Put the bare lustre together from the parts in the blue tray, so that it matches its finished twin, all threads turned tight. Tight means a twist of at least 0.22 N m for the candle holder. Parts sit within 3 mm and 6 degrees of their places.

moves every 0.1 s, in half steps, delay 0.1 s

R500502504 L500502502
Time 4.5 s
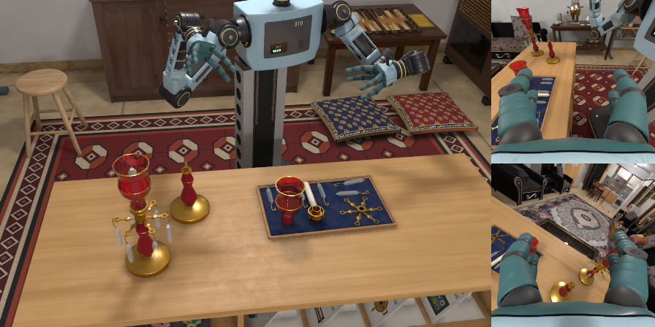C539 R475670561538526411422458454112t519434631i519566631m481566631r481434631e436729629 L594708612405525481481503598112t519566631i519434631m481434631r481566631e634734687

R500496502 L500496502
R500482502e494470494 L500482502e502478494
R500464502e494452494 L500464502e502460494
R500450504e496440496 L500450504e502446496
R500448504e498440498 L500450504e500442498
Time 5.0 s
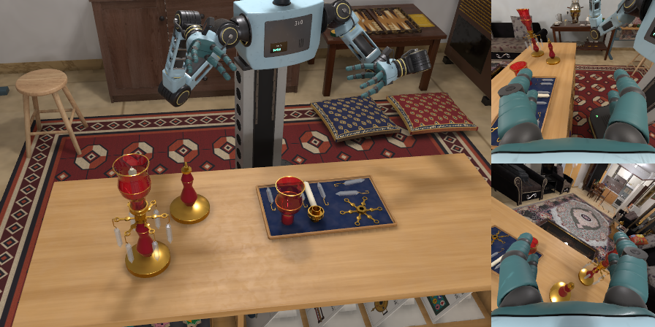C539 R475667561538526411422458454112t519434631i519566631m481566631r481434631e436726628 L594705611405525481481502598112t519566631i519434631m481434631r481566631e635732686

R500460504e498450498 L500460504e500452498
hold
hold
hold
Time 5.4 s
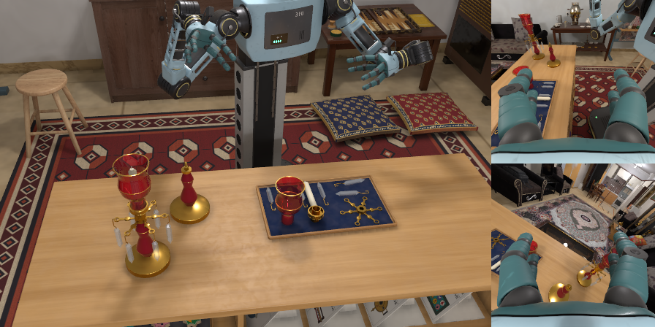C539 R475660561538526411422458454112t519434631i519566631m481566631r481434631e436719629 L594698612405525481481502598112t519566631i519434631m481434631r481566631e634725687

hold
hold
hold
B504504495
B511512484
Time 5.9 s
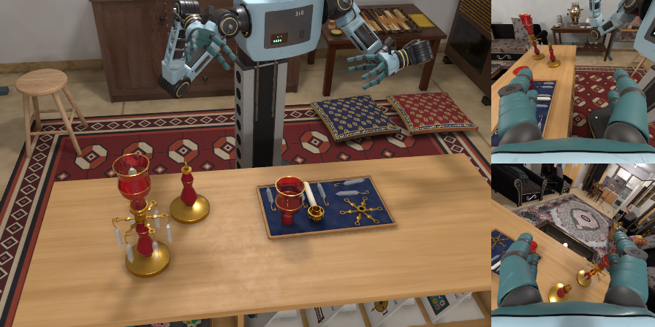C539 R475660561538526411422458454112t519434631i519566631m481566631r481434631e436719629 L594698612405525481481502598112t519566631i519434631m481434631r481566631e634725687

B521521470
B530530458
B537537448
L506504498 B542542440
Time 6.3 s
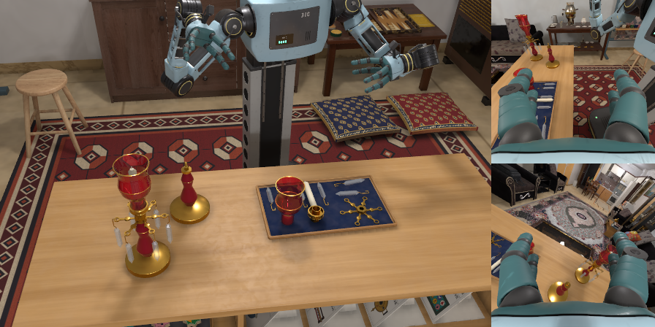C539 R474660562531526408418458461112t519434631i519566631m481566631r481434631e441718632 L597698603404525489489503599112t519566631i519434631m481434631r481566631e643724674

B545544436
R498502502 B546545436
B544543439
B540539445
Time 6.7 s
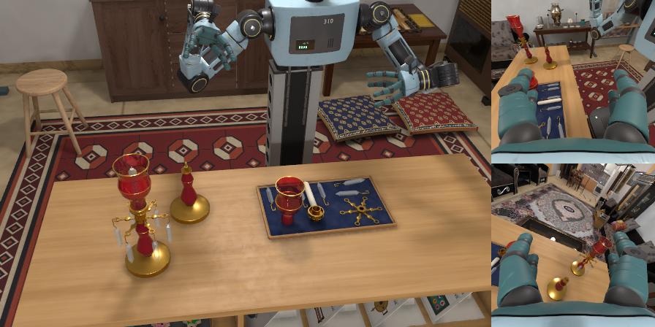C539 R474660563514526404413458476112t519434631i519566631m481566631r481434631e454719638 L602698581403525506507502600112t519566631i519434631m481434631r481566631e660724644

B533533453
B525525464
B515516477
B506507491
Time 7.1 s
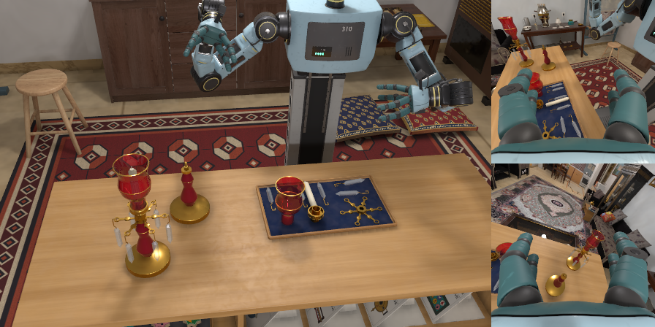C539 R475660563500526403410458488112t519434631i519566631m481566631r481434631e464719642 L604698564405525520521502598112t519566631i519434631m481434631r481566631e669724618

hold
hold
hold
hold
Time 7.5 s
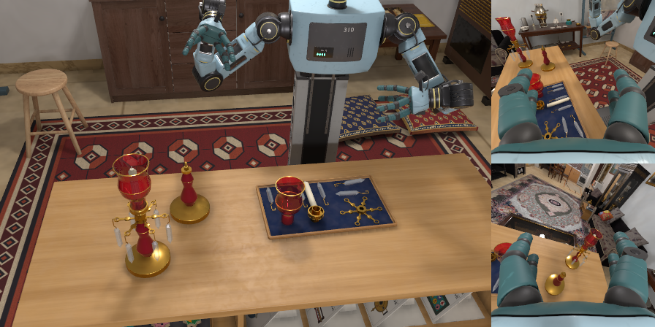C539 R474660565499526403410458490112t519434631i519566631m481566631r481434631e465719642 L603698563406525521523503597112t519566631i519434631m481434631r481566631e670725615

hold
hold
hold
hold
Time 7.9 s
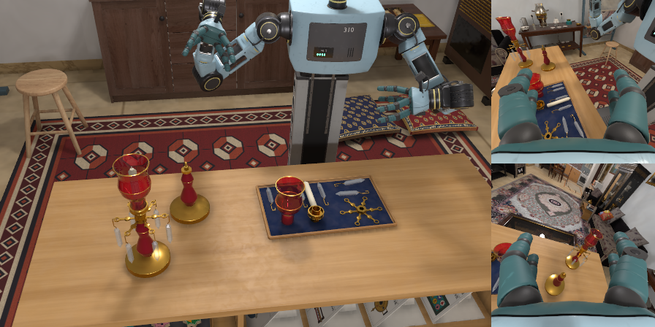C539 R474660564499526403410458490112t519434631i519566631m481566631r481434631e465719642 L603698562406525521523502597112t519566631i519434631m481434631r481566631e670724615

hold
hold
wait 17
R502502502t500501500i500499500m500499500r500501500 Lt500499500i500501500m500501500r500499500
R508510502508500500500t500512500i500488500m500488500r500512500 L500510498502500494500t500488500i500512500m500512500r500488500
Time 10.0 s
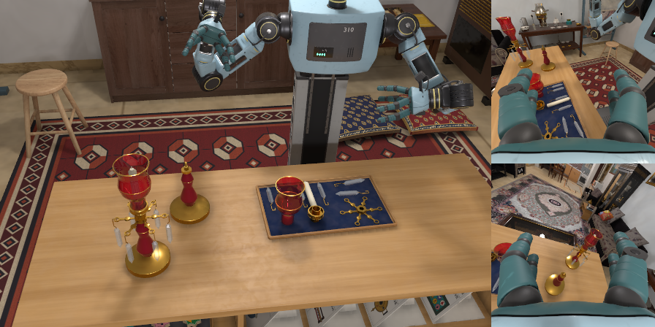C539 R474660564499526403410458490112t519434631i519566631m481566631r481434631e465719642 L603698562406525521523502597112t519566631i519434631m481434631r481566631e670724615

R514522500516500499500 L500520494504498488500
R522536501526500497500t500511500i500489500m500489500r500511500 L498534488507496480500t500489500i500511500m500511500r500489500
R530548499534502495500t500511499i500490499m500490499r500510499 L497544484509494474500t500489500i500511500m500511500r500489500
R540562497542502493500t500511497i500489499m500489499r500511499 L495556478511492466500t500489497i500511499m500511499r500489499
